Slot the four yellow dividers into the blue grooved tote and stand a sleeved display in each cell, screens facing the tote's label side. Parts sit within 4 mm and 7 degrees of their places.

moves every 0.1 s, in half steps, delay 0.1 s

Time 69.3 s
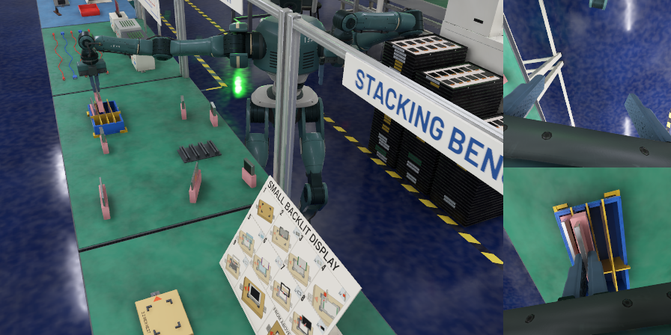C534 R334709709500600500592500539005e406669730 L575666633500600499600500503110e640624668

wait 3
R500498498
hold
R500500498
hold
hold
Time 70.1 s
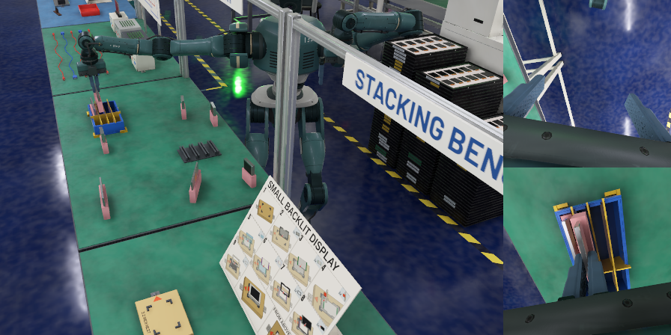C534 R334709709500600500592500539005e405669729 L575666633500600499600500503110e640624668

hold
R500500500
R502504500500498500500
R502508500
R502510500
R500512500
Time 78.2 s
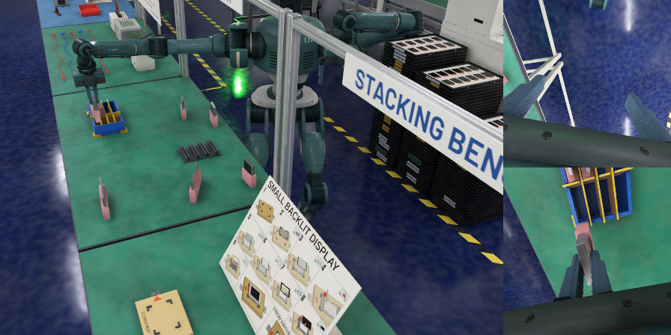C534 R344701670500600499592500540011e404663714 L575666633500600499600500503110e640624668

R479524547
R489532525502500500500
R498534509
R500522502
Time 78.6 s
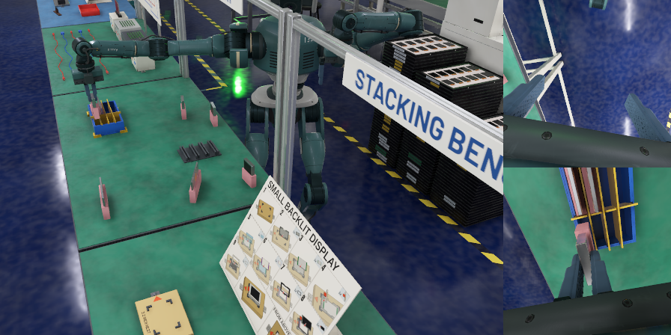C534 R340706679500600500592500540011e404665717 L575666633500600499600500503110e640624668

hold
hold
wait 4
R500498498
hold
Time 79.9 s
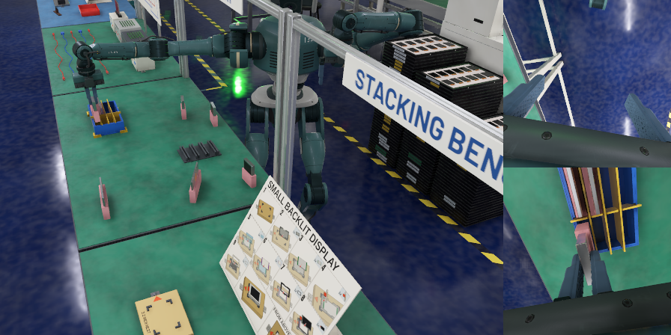C534 R340708679500600500592500540011e404665717 L575666633500600499600500503110e640624668

R500510500
R500510500
R500510500
R500510500
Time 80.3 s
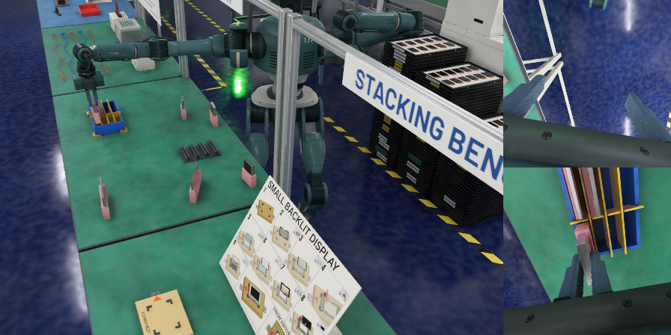C534 R339711679500600500592500540011e404666717 L575666633500600499600500503110e640624668

R500510500
R500510500
R502510500
R502512500
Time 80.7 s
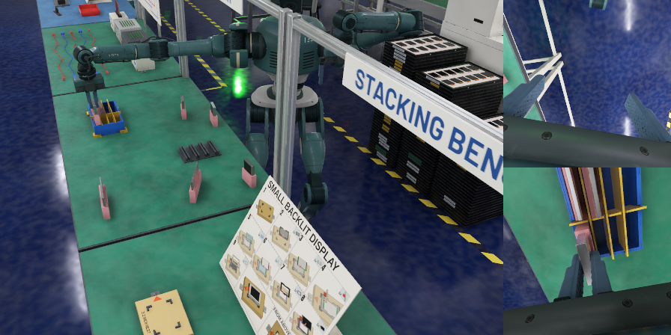C534 R339713679500600500592500540011e404666718 L575666633500600499600500503110e640624668

R500512500
R500510500
R500510500
R500510500
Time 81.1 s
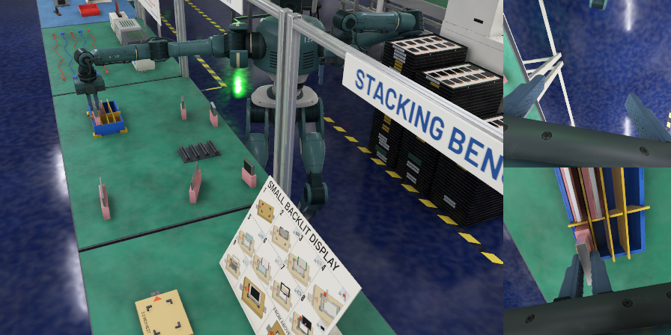C534 R340716679500600500592500539011e404666718 L575666633500600499600500503110e640624668

R500510500
R500512500
R500512500
R500510500
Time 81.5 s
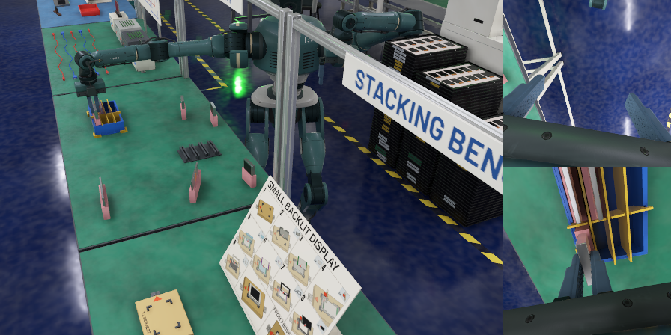C534 R339718679500600500592500540011e404667718 L575666633500600499600500503110e640624668

R500510500
R500510500
R500510500
R502510500
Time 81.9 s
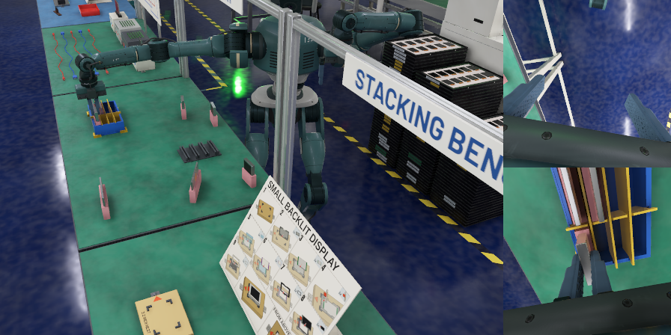C534 R339721679500600500592500539011e404667718 L575666633500600499600500503110e640624668

R502512500
R500510500500500500510
R500506500500500500505
R500504500
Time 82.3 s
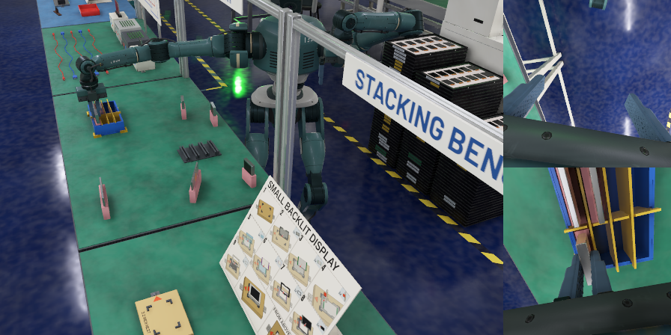C534 R340723679500600500592500539016e404667719 L575666633500600499600500503110e640624668

hold
hold
hold
R500496500e500508498
R498474500
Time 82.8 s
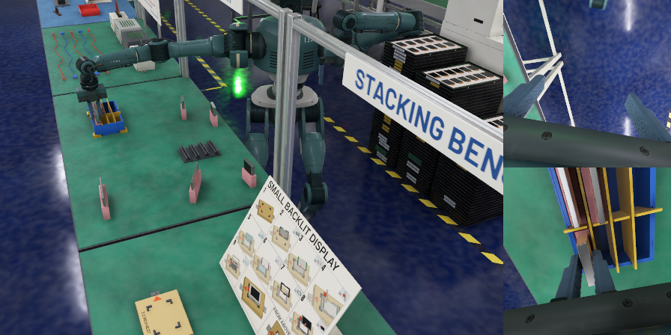C534 R340723679500600500592500539016e404668718 L575666633500600499600500503110e640624668

R500452498498498500500
R512442487500492500500
R526446475500482500520
R546462452500466502500
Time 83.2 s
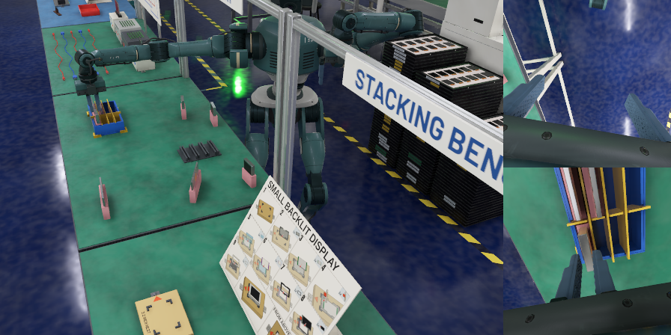C534 R341713677500600500590500544016e404667719 L575666633500600499600500503110e640624668

R566482434500454500500
R579494423500446500500
R584500418500442500500
R585500416500442498500
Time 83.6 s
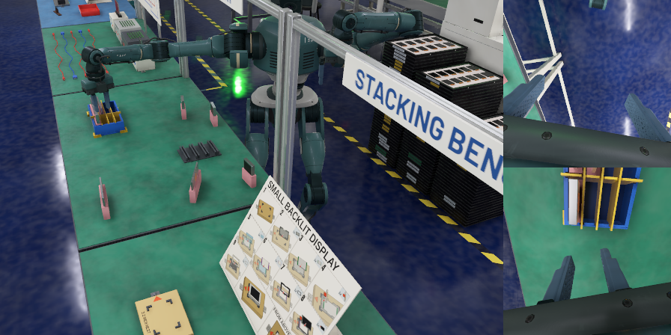C534 R356709663499600500568501573036e404668720 L575666633500600499600500503110e640624668

R585500416500442498500
R585502414500440498500
R585502414500440498500
R585500416500442498500
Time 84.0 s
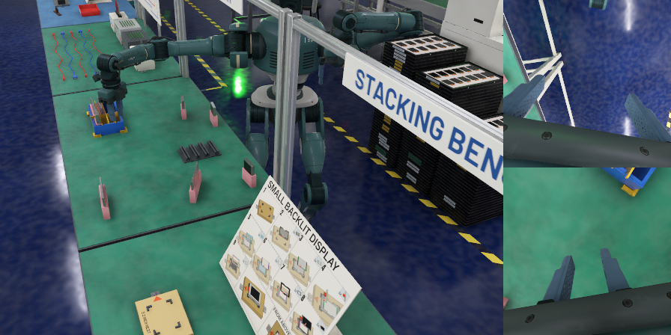C534 R375709644499600500529500596036e404662713 L575666633500600499600500503110e640624668

R585500416500442498500
R583500416500442498500e512462436
R583500416500442498500e517456431
R583498416498442498500e522458424
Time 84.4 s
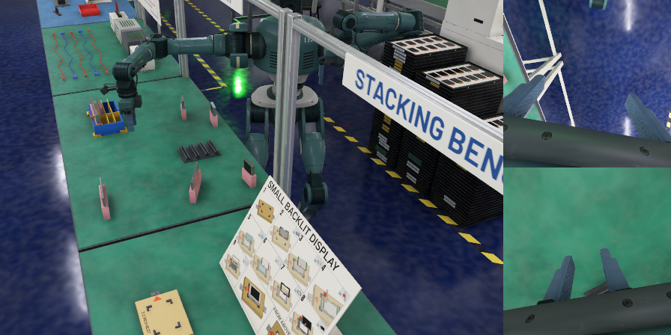C534 R394709625500600501485499599036e407654698 L575666633500600499600500503110e640624668

R583498416498442498500e528468423
R583500416500442500500
R583500414500442500500
R581500417500442498500
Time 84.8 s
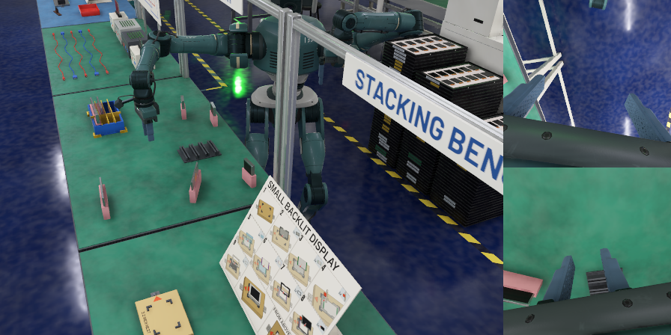C534 R413709607499600501443499582036e415648680 L575666633500600499600500503110e640624668

R581500417498442498500
R583500416498442500500
R583498416500444500500
R581498417500444498500
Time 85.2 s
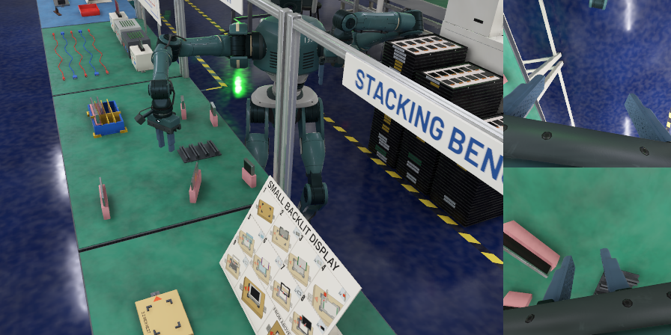C534 R432709588500600501413499549036e429647661 L575666633500600499600500503110e640624668

R578502419500444498500
R566510432498452500500
R551520447498464500500
R530528467498478500500
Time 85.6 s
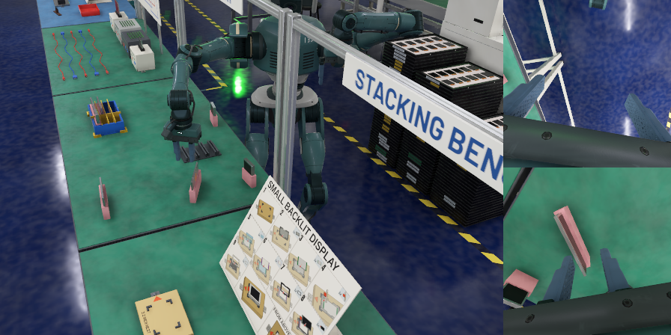C534 R449710572500600501401500513036e450653646 L575666632500600499600500503110e640624668

R513534485500490500500
R501522494
hold
R500500500498500500500
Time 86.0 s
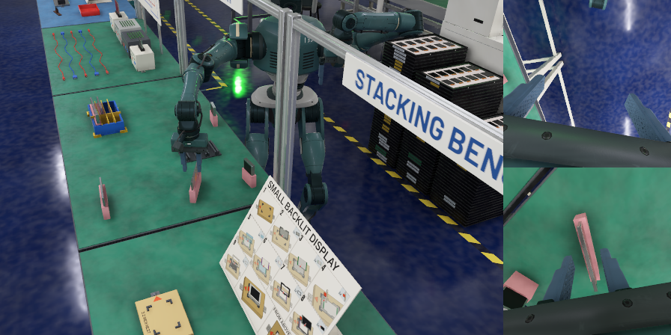C534 R452716569500600501400500505036e455657644 L575666632500600499600500503110e640624668

hold
hold
R501518506500500500493
R504536511500498500482
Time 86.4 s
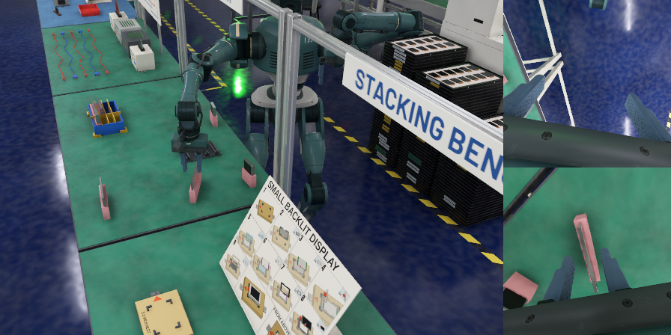C534 R452716569500600500400500505036e452657645 L575666633500600499600500503110e640624668

R502542512
R501536506
R500522502
hold
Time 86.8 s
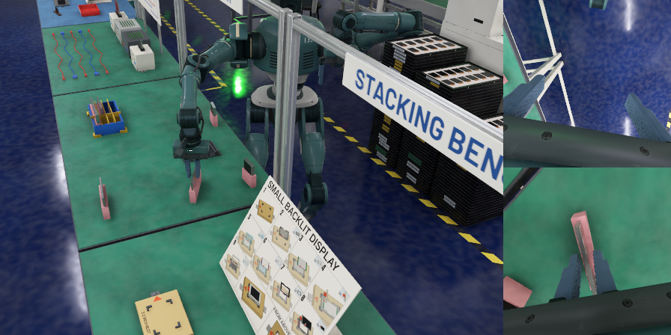C534 R452725571500600500400500504018e450659646 L575666633500600499600500503110e640624668

hold
R500500500500500500482
hold
hold
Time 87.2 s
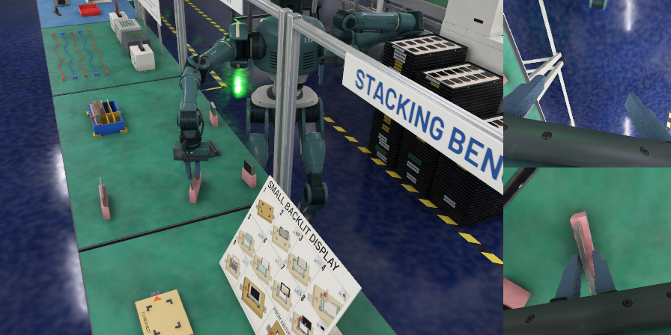C534 R452725571500600500400500504008e450659646 L575666633500600499600500503110e640624668

hold
hold
hold
R498474502
R495448507
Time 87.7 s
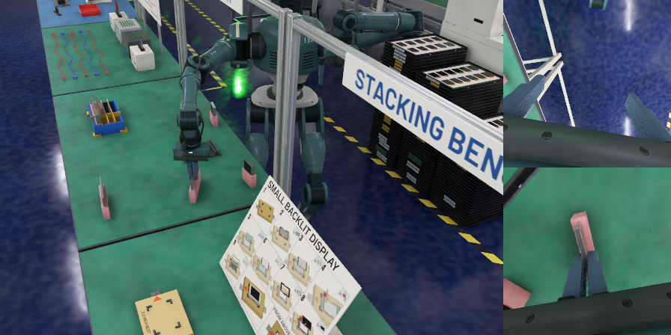C534 R452725571500600500400500504005e449658646 L575666632500600499600500503110e640624668

R482432522500498500500
R469430541500496500500
R453442560500494498500e420452561
R443460574500494498500
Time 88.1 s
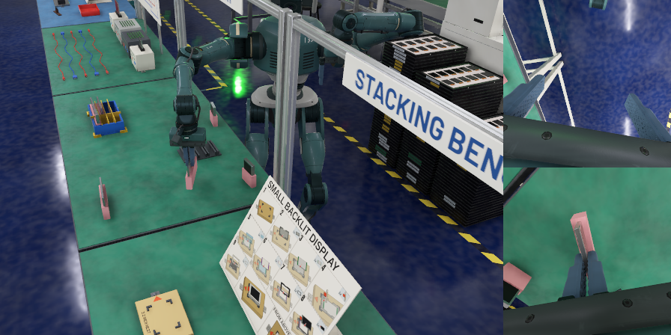C534 R447710578500600499400500502005e436648655 L575666632500600499600500503110e640624668

R438478580500492500500
R435490582502492500500
R433496585502492500500
R433498585502492500500
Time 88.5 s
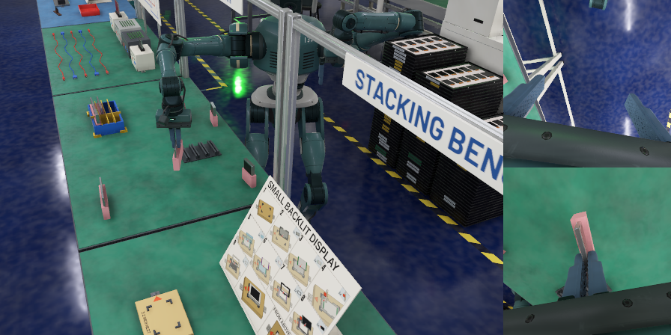C534 R433706595500600499400500496005e419646673 L575666632500600499600500503110e640624668

R435500584502492500500
R435500582500492500500
R433500583500492500500
R435500582502492500500
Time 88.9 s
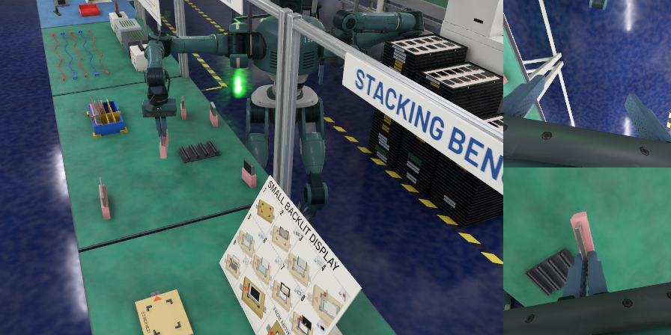C534 R418706614500600499401500490005e409652692 L575666632500600499600500503110e640624668

R435500582502492500500
R435500582500492500500
R435500582500492500500
R433500583502492502500
